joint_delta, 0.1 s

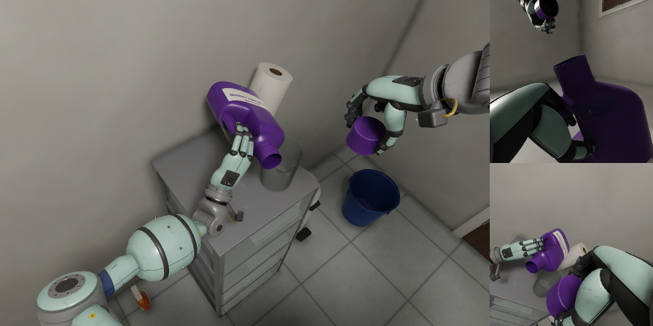R joints 110 16 -75 98 83 -84 51, 494 73 438, 0 0 -100, 83 55 0, 51, tips 16 11 125, 24 77 125, 6 76 126, -10 44 55. L joints 36 61 -66 102 -94 -59 116, 617 300 235, 99 10 3, -1 47 -88, 35, tips 32 -17 123, 19 -63 122, 4 -69 123, -12 -81 122. Torso joints 501. Camera 102 260 838, 59 2 -81, 13 -99 6

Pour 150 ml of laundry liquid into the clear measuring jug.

R501501501503500499502485t500513499i500494500m500494499r500500500 L503499500497485493499484t490451481i501512497m501514497r500507498
